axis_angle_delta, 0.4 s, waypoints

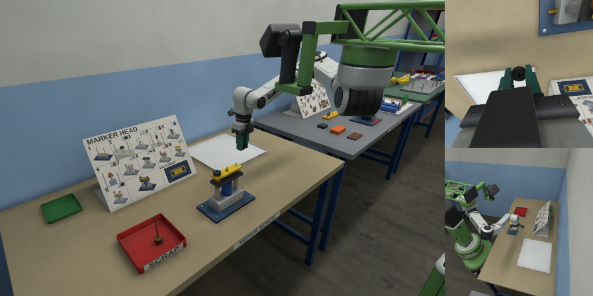R 728 120 968, 0 0 -100, -20 98 0, 27. Base. Camera -83 773 1484, 74 -50 -45, -56 -83 0

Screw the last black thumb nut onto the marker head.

position: -6.8 7.1 2.9; rotation: -0.01 0.01 1.00 23.5; gripper: 0.1
base: 0.0 0.0 0.0
